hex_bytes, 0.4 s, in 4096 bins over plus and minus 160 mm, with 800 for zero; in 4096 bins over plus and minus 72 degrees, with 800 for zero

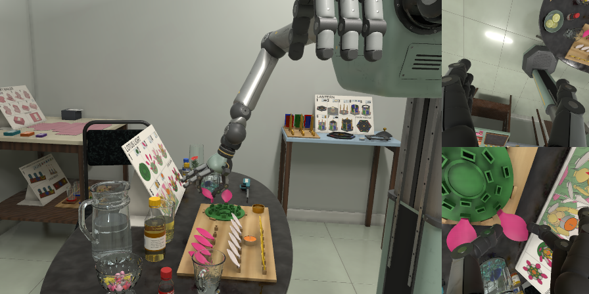R -33 458 1300, -39 92 2, -88 -36 -32, 37, tips 0 -29 145, 23 94 136, 0 25 146, -23 93 136. L 106 -20 427, 0 100 0, -13 0 99, 126, tips 0 76 145, 23 -74 147, 0 -74 147, -23 -74 147. Base. Camera 530, 1 22 98, 100 -3 0

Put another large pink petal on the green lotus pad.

8147FF80A7F27FD805D3D800800800800800800800800800800800800800800800800800800000800800800800800800800800800800800800800800800
